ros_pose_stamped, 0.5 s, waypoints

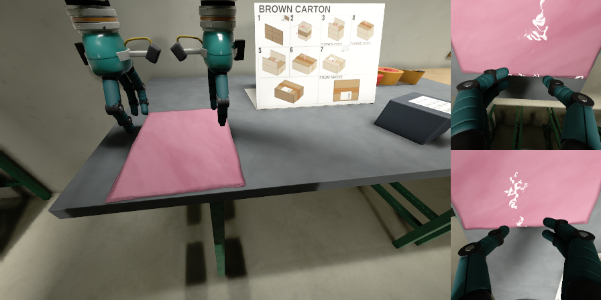R 525 -40 72, 1 0 -100, 100 1 1, 55, tips 0 -37 146, 12 36 147, -12 35 147. L 520 146 72, 0 1 -100, -100 -2 0, 55, tips 0 37 145, 12 -36 146, -12 -36 147. Base. Head -7 40. Camera 192 -11 237, 76 -9 -65, -12 -99 0
right_pose: {position: {x: 0.5246, y: -0.0399, z: 0.0722}, orientation: {x: 0.702, y: 0.712, z: 0.003, w: 0.003}}
right_gripper: {position: 0.0551}
right_thumb: {thumb_x: 0.0000, thumb_y: -0.0366, thumb_z: 0.1457}
right_index: {index_x: 0.0115, index_y: 0.0359, index_z: 0.1467}
right_middle: {middle_x: -0.0115, middle_y: 0.0355, middle_z: 0.1469}
left_pose: {position: {x: 0.5195, y: 0.1459, z: 0.0716}, orientation: {x: -0.712, y: 0.702, z: 0.004, w: 0.006}}
left_gripper: {position: 0.0553}
left_thumb: {thumb_x: 0.0000, thumb_y: 0.0367, thumb_z: 0.1454}
left_index: {index_x: 0.0115, index_y: -0.0355, index_z: 0.1464}
left_middle: {middle_x: -0.0115, middle_y: -0.0358, middle_z: 0.1466}
base: {forward: 0.0000, left: 0.0000, turn_left: 0.000}
head: {pan: -0.124, tilt: 0.705}

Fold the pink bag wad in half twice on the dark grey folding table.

right_pose: {position: {x: 0.5204, y: -0.0384, z: 0.0151}, orientation: {x: 0.701, y: 0.713, z: 0.001, w: 0.001}}
right_gripper: {position: 0.0556}
right_thumb: {thumb_x: 0.0000, thumb_y: -0.0368, thumb_z: 0.1458}
right_index: {index_x: 0.0115, index_y: 0.0364, index_z: 0.1464}
right_middle: {middle_x: -0.0115, middle_y: 0.0357, middle_z: 0.1469}
left_pose: {position: {x: 0.5176, y: 0.1442, z: 0.0152}, orientation: {x: -0.715, y: 0.699, z: 0.004, w: 0.006}}
left_gripper: {position: 0.0555}
left_thumb: {thumb_x: 0.0000, thumb_y: 0.0369, thumb_z: 0.1454}
left_index: {index_x: 0.0115, index_y: -0.0357, index_z: 0.1464}
left_middle: {middle_x: -0.0115, middle_y: -0.0360, middle_z: 0.1466}
base: {forward: 0.0001, left: -0.0001, turn_left: 0.000}
head: {pan: -0.122, tilt: 0.703}
